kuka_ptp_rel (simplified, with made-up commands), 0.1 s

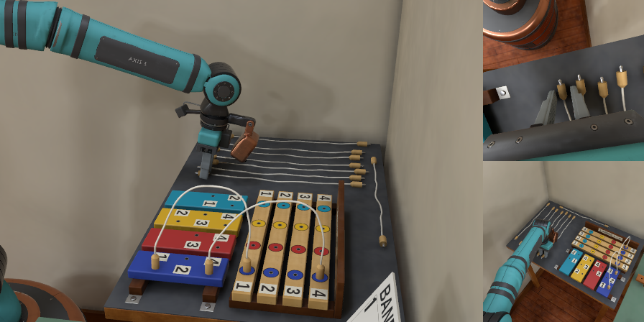R joints 17 3 110 4 76 21, 606 -154 16, -14 11 -98, 63 78 0, 27. Base. Camera 45 -1278 642, 46 78 -43, 86 -51 0

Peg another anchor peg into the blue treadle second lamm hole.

PTP_REL {A1 -0.03, A2 -0.14, A3 0.19, A4 -0.08, A5 -0.42, A6 0.03}
GRIP(0.0)
